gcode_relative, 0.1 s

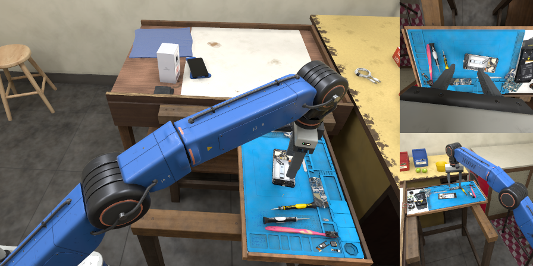R 1076 349 827, 1 0 -100, 15 99 0, 70. Camera 840 -173 1470, -4 70 -72, 100 6 0

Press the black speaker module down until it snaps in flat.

M2
